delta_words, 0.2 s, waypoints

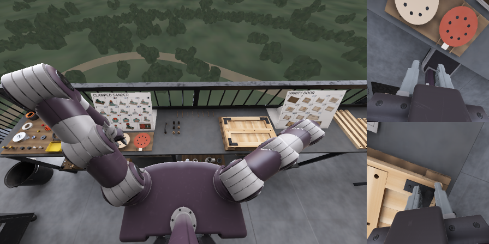R 682 814 342, 16 98 9, 52 0 -86, 27. L -368 679 277, 0 100 -1, 93 0 36, 34. Base. Camera 871, 0 85 53, 100 0 0

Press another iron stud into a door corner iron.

R left 1 up 12 L right 0 B500500500
